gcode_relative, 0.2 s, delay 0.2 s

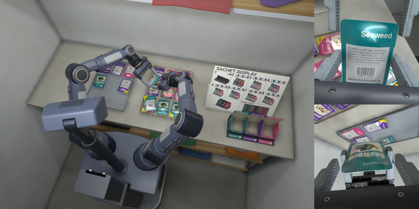R 467 -124 255, 29 69 -67, -92 39 0, 90. L 485 -83 225, -29 -68 -67, -92 39 0, 79. Base. Camera -187 -321 1305, 43 15 -89, 22 -97 -5

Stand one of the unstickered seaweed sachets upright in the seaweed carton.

T1 G91 G1 X0.0 Y0.0 Z0.0 A0.0 B0.0 C0.0 S77.6
T2 G91 G1 X0.5 Y0.4 Z0.2 A0.0 B0.0 C0.0 S92.1
